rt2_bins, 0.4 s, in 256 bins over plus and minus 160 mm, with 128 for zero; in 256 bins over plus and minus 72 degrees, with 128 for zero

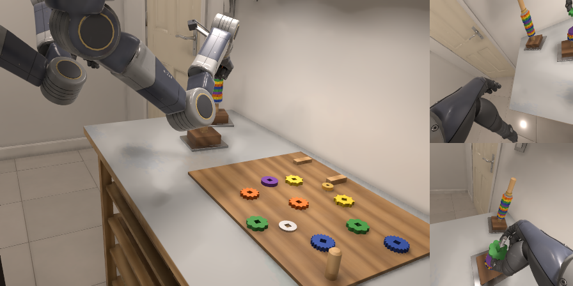R 643 -205 210, -2 36 -93, 100 8 1, 29, tips 16 16 124, 15 74 125, 7 45 63, -10 42 56, -22 42 51. L 489 163 240, 0 0 -100, -100 0 0, 96, tips 15 12 123, 21 -106 124, 4 -106 125, -13 -107 122, -28 -104 102. Base. Camera -504 -727 501, 86 36 -37, 40 -91 5

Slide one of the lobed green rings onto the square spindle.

0 128 128 87 128 128 128 220 128 126 128 128 129 128 128 128 128 128 128 128 128 128 128 128 128 128 128 128 128 0 128 128 128 128 128 128 128 128 128 128 128 128 128 128 128 128 128 128
